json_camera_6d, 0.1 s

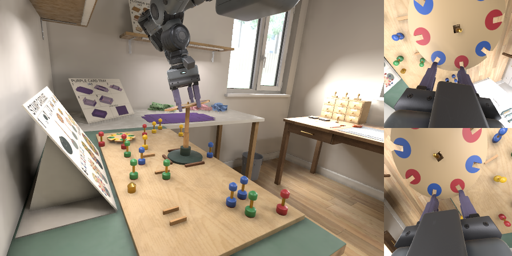R -29 -101 848, 22 97 3, -97 22 -7, 52. L -9 -74 673, 19 93 31, 97 -23 8, 52. Base. Camera 335, 6 -97 -25
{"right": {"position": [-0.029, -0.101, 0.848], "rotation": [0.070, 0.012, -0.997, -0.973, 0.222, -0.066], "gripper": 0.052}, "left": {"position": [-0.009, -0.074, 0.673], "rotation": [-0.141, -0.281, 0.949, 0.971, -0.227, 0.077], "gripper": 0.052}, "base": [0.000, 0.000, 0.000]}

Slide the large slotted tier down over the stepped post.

{"right": {"position": [-0.026, -0.100, 0.847], "rotation": [0.066, 0.012, -0.998, -0.973, 0.224, -0.061], "gripper": 0.042}, "left": {"position": [-0.006, -0.073, 0.672], "rotation": [-0.143, -0.280, 0.949, 0.971, -0.226, 0.080], "gripper": 0.042}, "base": [0.000, 0.000, 0.000]}
